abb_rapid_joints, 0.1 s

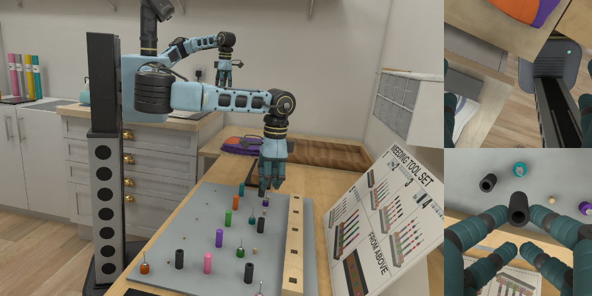R joints 75 96 -77 102 91 -87 -77, 376 -513 132, 1 -1 -100, 13 99 0, 13, tips 18 -14 131, 19 15 131, -19 9 129, -19 -8 129. L joints 131 58 -107 115 -63 98 -35, 393 223 299, 0 0 -100, 0 -100 0, 112, tips 19 66 131, 19 -66 131, -19 -66 131, -19 66 131. Torso joints 622. Base. Camera 66 -1250 466, 22 93 -29, 98 -21 6
T_ROB_R: MoveAbsJ [74.7,96.5,-77.3,101.7,90.8,-86.8,-76.9], vmax, fine, tool0;
T_ROB_R: g_MoveTo 12.7;
T_ROB_R: Set_thumb [18.4,-13.8,131.1];
T_ROB_R: Set_index [18.6,15.0,131.0];
T_ROB_R: Set_middle [-18.6,9.0,129.0];
T_ROB_R: Set_ring [-18.6,-8.3,129.0];
T_ROB_L: MoveAbsJ [131.3,58.5,-107.0,115.0,-63.1,98.3,-34.7], vmax, fine, tool0;
T_ROB_L: g_MoveTo 111.7;
T_ROB_L: Set_thumb [18.6,66.1,131.0];
T_ROB_L: Set_index [18.6,-66.1,131.0];
T_ROB_L: Set_middle [-18.6,-66.1,131.0];
T_ROB_L: Set_ring [-18.6,66.1,131.0];
Set_torso [622.1];
Set_base [0.0,0.0,0.0];

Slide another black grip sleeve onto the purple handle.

T_ROB_R: MoveAbsJ [76.7,87.5,-72.9,107.3,90.7,-93.6,-62.7], vmax, fine, tool0;
T_ROB_R: g_MoveTo 0.0;
T_ROB_R: Set_thumb [18.4,-10.4,129.6];
T_ROB_R: Set_index [18.6,8.5,128.8];
T_ROB_R: Set_middle [-18.6,9.8,128.9];
T_ROB_R: Set_ring [-18.6,-9.0,129.0];
T_ROB_L: MoveAbsJ [131.3,58.5,-107.0,115.0,-63.1,98.2,-34.7], vmax, fine, tool0;
Set_base [-0.1,0.1,0.0];
